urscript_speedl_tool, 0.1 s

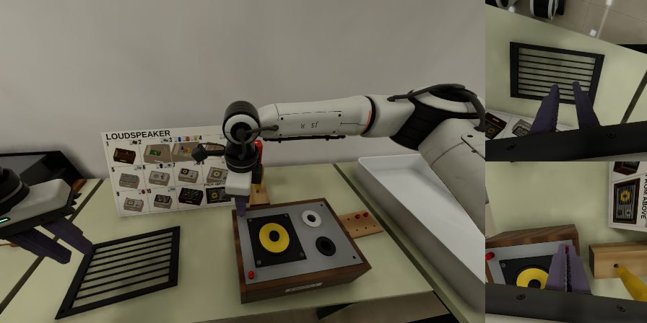R -4 386 261, -1 100 0, 11 0 99, 4. L -349 358 142, 0 100 0, -86 0 -50, 24. Base. Camera 1308, 0 63 77, 100 0 0

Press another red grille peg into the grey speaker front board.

speedl(in_tool([0.000, 0.001, 0.031, 0.00, 0.00, 0.00]), a=5) # right
rq_move(255) # right
speedl(in_tool([0.000, 0.000, 0.000, 0.00, 0.00, 0.00]), a=5) # left
rq_move(207) # left
set_base([0.000, 0.000, 0.00])
